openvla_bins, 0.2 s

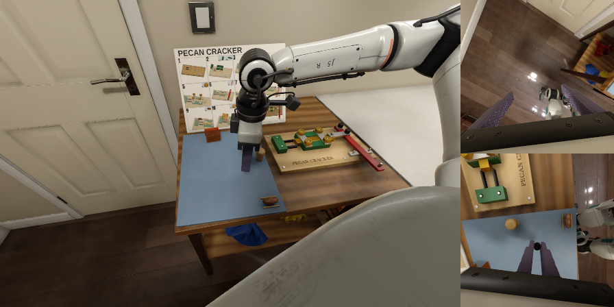R 45 30 497, 0 69 72, -12 71 -69, 17. L -440 186 175, 0 69 72, 66 -54 52, 128. Base. Head -29 46. Camera 445, 0 -70 -72

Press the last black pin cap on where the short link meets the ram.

152 106 123 128 128 128 14 128 128 128 128 128 128 255 128 128 128 128 128
